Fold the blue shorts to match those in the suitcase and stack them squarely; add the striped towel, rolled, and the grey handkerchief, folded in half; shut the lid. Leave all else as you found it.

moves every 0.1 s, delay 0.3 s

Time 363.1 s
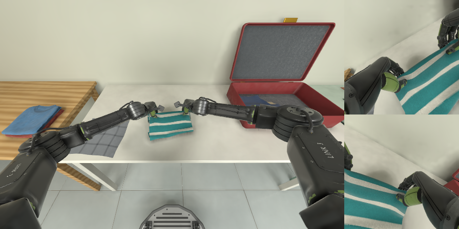C546 R521630380481597517501482598005t516538624i522558625m504559625r487554622l472555609e591567303 L477630376520597517500517402007t517462624i520440625m504440625r487443622l472444609e407584295 E500546

R500472496t500516494i499491497 L500471501t502473488
R500472496t500515495i499492497m500496498 L500471501t501474488i499516494m500509496
R500471496t500514495l500499500 L500472501t501475490m500509497
R500471497m500496499 L500472501t501476490i500515495m501508497e501484506
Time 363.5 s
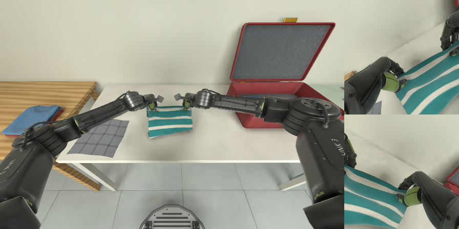C546 R522618379481597517501483598006t517537624i521557626m504559625r487553622l473555609e594559303 L477618377520597517500517402007t517462624i521439626m504440625r487443622l472445609e407579297 E500546

R500473497t500513496i500493498 L501473501t501477491i500514495m501508497r500504499
R500482498 L500482500t501478491
Lt500479492i499513496
R500499499t500512496 L500498499t500480493i500512496m500507497
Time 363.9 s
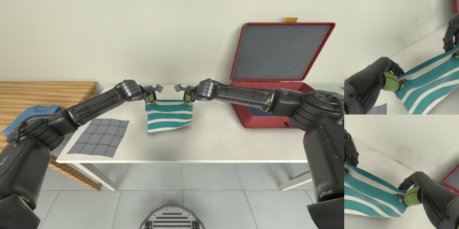C546 R521606378481597517501483598006t516537625i521557625m504559625r487553622l472554609e595554302 L477606378520597517500517402008t517463624i521440626m504441626r487443622l472445609e407573299 E500546

R500499499t499510497i499494498m500497499 Lt500481493
Rt499509498i500495499 Lt500481493l501501500
Rt499508498 Lt500482493i500511496
Rt499508498r501498500l500499500 Lt500483494
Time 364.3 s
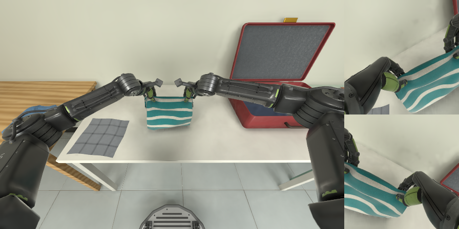C546 R521603378481597517501483598006t516537625i521557626m504559626r487553622l472554609e595553302 L477603378520597517500517401008t517464625i521440626m503441626r487444622l472445609e407572299 E500546

Rt499507498
Rt499506498i499496499r500498500
Li499510497m501506498
Rt499506499
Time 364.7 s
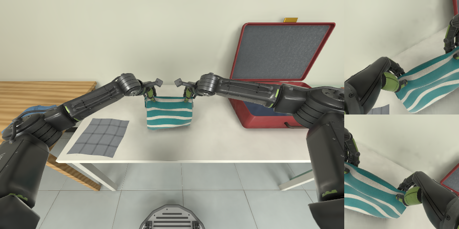C546 R521603378481597517501483598007t517536625i522557626m504559626r487552622l472553609e595553302 L477603378520597517500517401008t517464625i522440626m503441626r487444622l473446609e407572299 E500546

Rt499506499 Lt499483494
Ri500497499 Lt499484495
R500499501i500496499r500499500l500499500 L500499501t499485495i499510497
R500500509e494499503 L501500509t499485495i499509497r501504499
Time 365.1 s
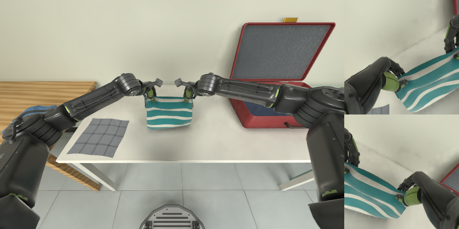C546 R521603378481597517501483598007t516535626i521557626m504558626r487551622l472553609e595553302 L477603378520597517500517401009t517464625i521440626m504441626r487444622l473446609e407572299 E500546

R500501516e490498505 L501500517500501501500t499486495
R501502519500499500500r501498499 L501502520t499487496m500505498
R500503519 L501503519i500508497
R500505518 L500504518501500500500
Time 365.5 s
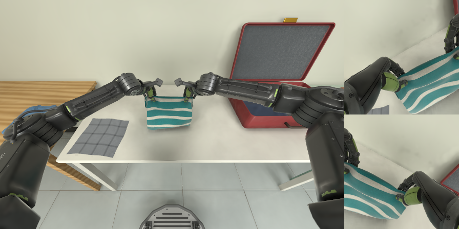C546 R521604381481597517501483599007t516535626i521557627m504558626r487551622l472552609e593552303 L477604381520597517499517401009t517465625i521440626m504441626r487445623l473446609e409572301 E500546

R500505517 L500504518
R501506517r500499500 L500506517t499486496
R500508517 L501507516t499485495i500509497
R500510516 L500509516
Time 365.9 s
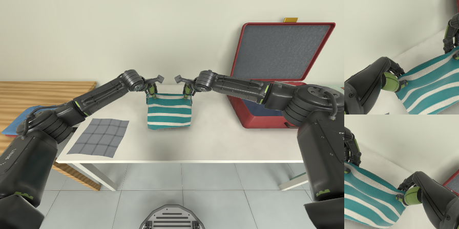C546 R522606389481597516500484599007t516535626i521557627m504558626r488550622l472552609e588555305 L477606389519597516499517401009t517465625i521440626m504441626r487445623l473446609e414572303 E500546

R500511514 L500512515
R500513512 L500514512
R501514507 L500513507
R500511496 L500510496t499486495
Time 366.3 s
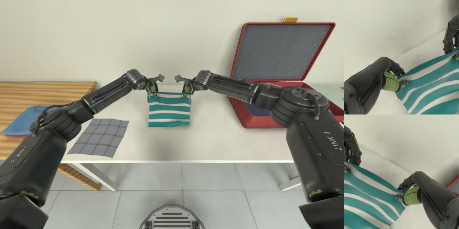C546 R522611397481597516500483599007t516535626i521557627m504558626r488550622l472552609e582558307 L477610397519597516498517401009t517465625i522440626m504441626r487445623l473446609e420573305 E500546

R500507486e506501498 L500507486
R500504480e510499497 L499505480
R500504479501500500500e512501496 L500505479501500500500t499484495m501506497
R501509480501500499500 L500508480502500500500t499483494i499510497e487507493
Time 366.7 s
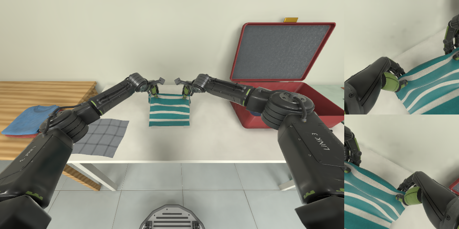C547 R522616398481597516500483599007t516535626i521557627m504558626r488550622l472552609e581561307 L478615399519597516498517401009t517465625i522440626m504441626r487445623l473446609e422575305 E500546

R500509482502500500500 L500511482
R500510483 L500510484501500500500t499483494
R500512483501500500500 L500512483501500500500
R500512483 L500511482
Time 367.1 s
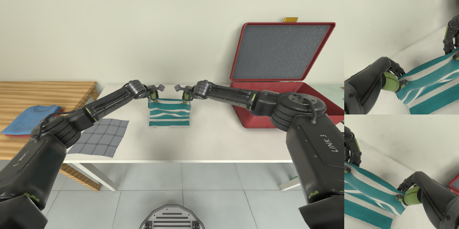C546 R522619391481597518500482598007t516535626i521557627m504558626r488550622l472552609e587561306 L477618391519596518499519402009t518465625i522440626m504441626r487445623l473446609e415578302 E500546

R500511482502500500500 L499511483502500500500
R501511482502500500500 L500512483502500500500t499484495
R500511482502500500500 L500512482502500500500
R500512483502500500500 L500511483502500500500
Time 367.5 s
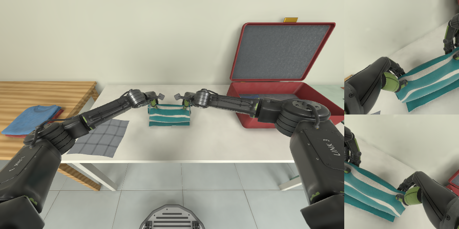C546 R522625383481596520501479598007t516535626i521557627m504558626r488550622l472552609e592566303 L477624384519596520499521402009t518464625i521440626m504441626r487445623l473446609e410583297 E500546

R500512483502500500500 L500511483502500500500
R500511482502500500500e505509495 L500512482503500500500t499485495i499509497
R501511482503500500500e505509495 L500512482503500500500t499486495
R500511482504500500500e505511494 L500511482504500500500
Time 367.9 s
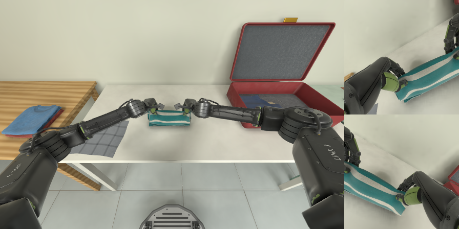C546 R521631376481595523500476597007t516535626i521558627m504558626r488550622l472552609e595571300 L477630377519595523499524403009t518464625i521440626m504441626r487445623l473446609e407588293 E500546

R500511481505500500500e505514493 L500511481505500500500
R501510481505500500500e505514492 L500510481505500499500t499485495i500510497
R501511481505500500500e505514492 L500510481505500500500t499484495
R500510481505500500500 L500510482505500500500
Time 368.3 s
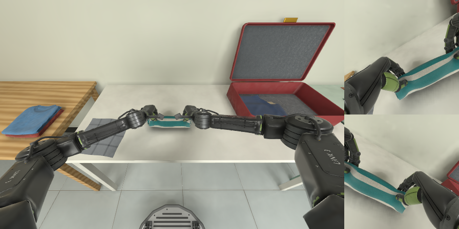C546 R521636369481594528501471596007t516535626i521558627m504558626r488550622l472552609e597575298 L477635369519594529499529404009t517464625i521439626m504441626r487445623l473446609e404593288 E500546

R500510481505500500500 L500511481505500500500e496510488
R500509481505500500500 L500510481505500500500e496509487
R500510481505500500500 L500510481505500500500t499486495e496510486
R500510481504500500500 L500509481504500500500i499509497
